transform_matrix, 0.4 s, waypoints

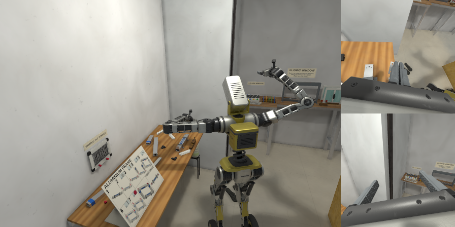R 356 -363 679, 99 -9 -7, -7 -96 26, 110. L 445 230 198, 55 -54 -64, -70 -71 -1, 2. Base. Camera -1280 619 1061, 92 -8 -39, -12 -99 -6
right matrix: 0.090 -0.068 0.994 0.356 0.255 -0.963 -0.089 -0.363 0.963 0.261 -0.070 0.679; gripper: 0.110
left matrix: 0.453 -0.702 0.550 0.445 -0.453 -0.712 -0.535 0.230 0.767 -0.007 -0.641 0.198; gripper: 0.002
base: 0.000 0.000 0.000

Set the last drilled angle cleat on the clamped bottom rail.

left matrix: 0.606 -0.309 0.733 0.479 -0.195 -0.951 -0.240 0.246 0.771 0.002 -0.637 0.219; gripper: 0.000
